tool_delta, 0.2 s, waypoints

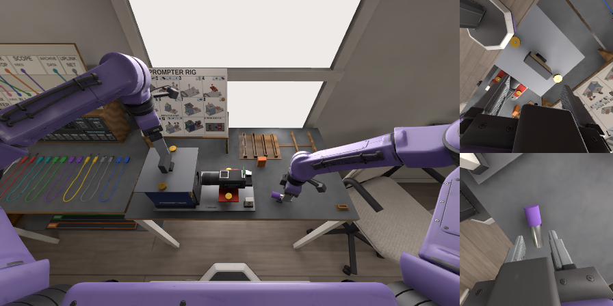R 236 656 305, -1 100 0, 30 1 95, 44. L -221 386 353, 0 100 0, -51 0 86, 91. Base. Head 0 52. Camera 1530, 0 78 62, 100 0 0

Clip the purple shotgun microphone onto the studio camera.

R500500504500500500500 L500500500 B500500500
